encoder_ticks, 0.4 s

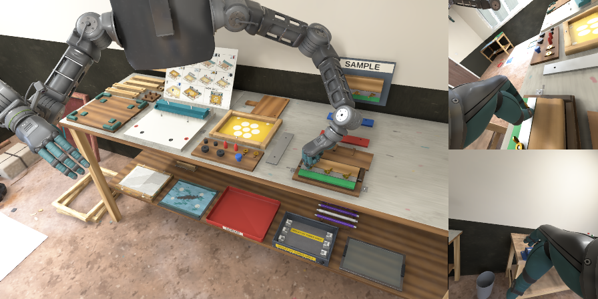R joints 44 36 -16 94 76 -71 1, 630 -201 429, 9 51 -86, 84 43 34, 96, tips 15 -12 123, 21 106 124, 4 106 125, -13 107 122. L joints -9 67 -15 85 109 -67 -102, 362 457 54, 2 -1 -100, -6 100 -1, 0, tips 27 -39 123, 15 -60 125, 7 -44 64, -10 -43 57. Torso joints 514. Base. Camera 1230 104 869, -79 3 -62, 11 99 -9
2546,2457,1865,3118,2910,1245,2055,96,15,-12,123,21,106,124,4,106,125,-13,107,122,1950,2814,1879,3020,3284,1282,886,0,27,-39,123,15,-60,125,7,-44,64,-10,-43,57,514,0,0,2048

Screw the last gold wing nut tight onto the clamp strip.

2546,2457,1865,3118,2910,1245,2055,96,15,-12,123,21,106,124,4,106,125,-13,107,122,1705,2880,2019,3132,3348,1554,1120,33,16,-11,125,15,-84,125,6,-44,73,-10,-42,64,514,0,0,2048
